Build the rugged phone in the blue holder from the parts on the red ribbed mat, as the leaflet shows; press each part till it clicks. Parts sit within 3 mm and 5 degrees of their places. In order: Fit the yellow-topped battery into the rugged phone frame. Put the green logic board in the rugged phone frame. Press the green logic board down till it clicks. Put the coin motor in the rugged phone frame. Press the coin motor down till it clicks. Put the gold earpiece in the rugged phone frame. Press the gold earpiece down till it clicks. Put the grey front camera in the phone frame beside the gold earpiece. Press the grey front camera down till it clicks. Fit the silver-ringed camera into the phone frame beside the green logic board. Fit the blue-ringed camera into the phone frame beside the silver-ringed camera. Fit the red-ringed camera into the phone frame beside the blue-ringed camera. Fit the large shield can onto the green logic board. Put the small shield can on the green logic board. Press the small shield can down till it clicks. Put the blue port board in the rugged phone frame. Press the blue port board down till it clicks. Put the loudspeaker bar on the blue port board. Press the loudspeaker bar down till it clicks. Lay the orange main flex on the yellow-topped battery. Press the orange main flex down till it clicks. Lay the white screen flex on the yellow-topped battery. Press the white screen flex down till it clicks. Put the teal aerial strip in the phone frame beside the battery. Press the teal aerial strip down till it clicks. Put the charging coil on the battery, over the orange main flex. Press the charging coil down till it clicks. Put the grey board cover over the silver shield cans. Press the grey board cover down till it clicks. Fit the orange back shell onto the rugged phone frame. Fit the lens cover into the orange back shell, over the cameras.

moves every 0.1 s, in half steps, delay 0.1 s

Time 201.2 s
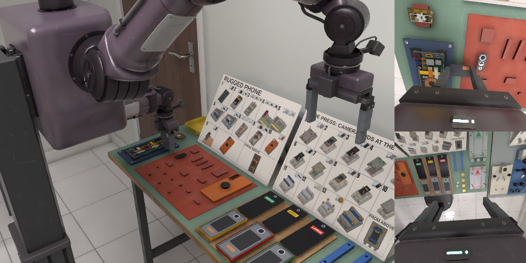C528 R564602433500600500558500418110e503514390 L459704601500600500558500419049e403637531

L462506554
L473504537
L485502519
L493500507
hold
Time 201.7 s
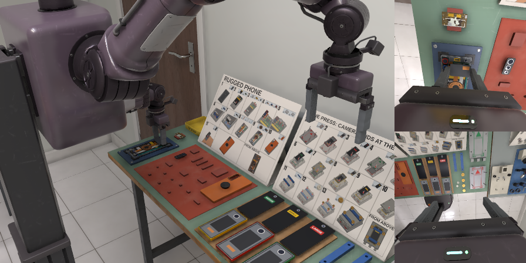C528 R564602433500600500558500418110e503514390 L448705616500600500558500419049e404635538

hold
hold
L498500499
hold
hold
L499500497
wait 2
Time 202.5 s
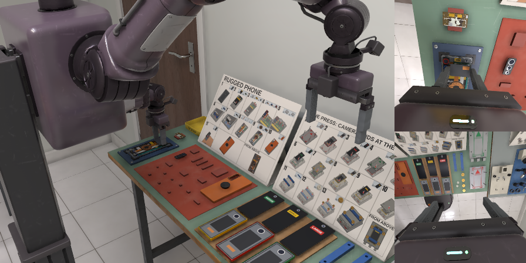C528 R564602433500600500558500418110e503514390 L448706616500600500558500419049e404635539

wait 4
L496502499
L494506501
L496508499
L498506499500500500510
L498502499500500500505
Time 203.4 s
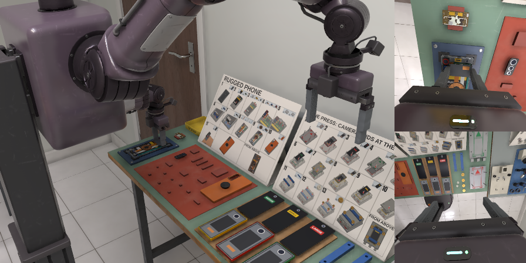C528 R564602433500600500558500418110e503514390 L448707616500600500558500419049e403635539

hold
hold
hold
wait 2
L498496499
L499490502
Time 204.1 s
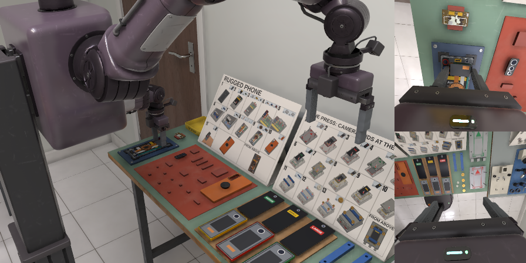C528 R564602433500600500558500418110e503514390 L448707616500600500558500419054e403635539

hold
hold
L498500499500500500460
L498498499500500500460
L498498499500500500460
hold
